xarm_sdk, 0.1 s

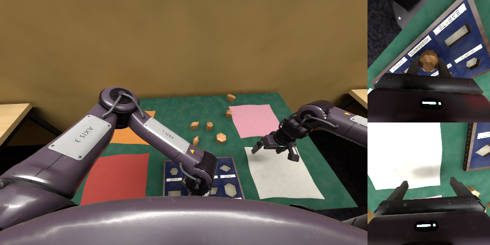R 378 -401 909, 0 0 -100, 0 100 0, 110. L 211 -47 852, -1 0 -100, 66 75 0, 43. Base. Head 0 54. Camera 127 -3 1504, 58 0 -82, 0 -100 0
right.set_servo_cartesian([378.4, -400.7, 909.3, 179.9, -0.2, 180.0])
right.set_gripper_position(850)
left.set_servo_cartesian([211.3, -46.6, 851.6, -179.8, -0.4, 138.4])
left.set_gripper_position(335)
base.move(0.0, 0.0, 0.0)
head.move(0.1, 54.5)

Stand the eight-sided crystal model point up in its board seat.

right.set_servo_cartesian([378.6, -400.5, 909.3, 179.9, -0.1, 180.0])
left.set_servo_cartesian([211.2, -46.5, 848.1, -179.8, -0.3, 138.5])
left.set_gripper_position(290)
base.move(-0.1, 0.0, 0.0)
head.move(-0.1, 54.5)
